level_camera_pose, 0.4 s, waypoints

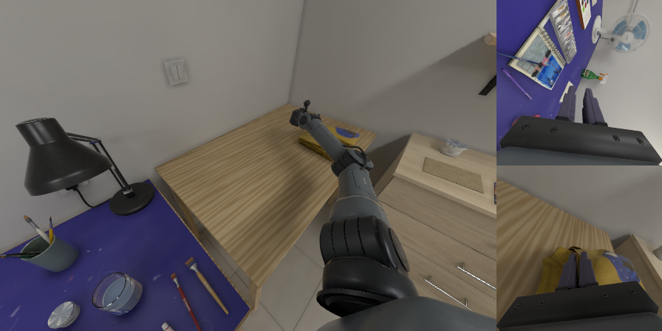R 401 452 858, 77 40 50, 63 -60 -48, 9. L -464 383 -269, -91 41 8, -41 -91 4, 18. Base. Head -72 42. Camera 559, 0 67 74, 100 0 0
R600613464577540550563440452009 L384596183409541508459409504018 B500500500 E500500

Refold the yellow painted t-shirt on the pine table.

R598614464577540550563439452005 B500501500
